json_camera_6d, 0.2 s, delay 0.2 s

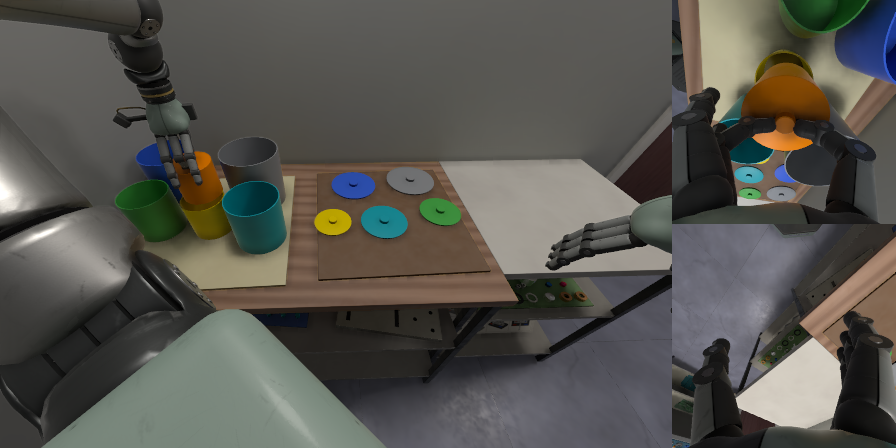R 415 81 381, 0 70 71, -76 -46 45, 126, tips 0 -75 145, 23 74 147, 0 74 147, -23 74 147. L -353 -149 622, 0 70 71, -29 -68 67, 17, tips 0 19 128, 23 -78 145, 0 -15 130, -23 -78 145. Base. Head 40 45. Camera 563, 0 -70 -71
{"right": {"position": [0.415, 0.081, 0.381], "rotation": [-0.645, 0.543, -0.538, -0.764, -0.457, 0.455], "gripper": 0.126, "thumb": [0.000, -0.075, 0.145], "index": [0.023, 0.074, 0.147], "middle": [0.000, 0.074, 0.147], "ring": [-0.023, 0.074, 0.147]}, "left": {"position": [-0.353, -0.149, 0.622], "rotation": [-0.958, 0.203, -0.201, -0.286, -0.681, 0.674], "gripper": 0.017, "thumb": [0.000, 0.019, 0.128], "index": [0.023, -0.078, 0.145], "middle": [0.000, -0.015, 0.130], "ring": [-0.023, -0.078, 0.145]}, "base": [0.000, 0.000, 0.000], "head": [0.699, 0.787]}

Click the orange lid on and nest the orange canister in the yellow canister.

{"right": {"position": [0.415, 0.081, 0.381], "rotation": [-0.645, 0.542, -0.539, -0.765, -0.456, 0.456], "gripper": 0.126, "thumb": [0.000, -0.075, 0.145], "index": [0.023, 0.074, 0.147], "middle": [0.000, 0.074, 0.147], "ring": [-0.023, 0.074, 0.147]}, "left": {"position": [-0.353, -0.149, 0.622], "rotation": [-0.958, 0.206, -0.201, -0.288, -0.682, 0.672], "gripper": 0.002, "thumb": [0.000, 0.006, 0.121], "index": [0.023, -0.077, 0.145], "middle": [0.000, 0.008, 0.114], "ring": [-0.023, -0.078, 0.145]}, "base": [0.000, 0.000, 0.000], "head": [0.697, 0.787]}
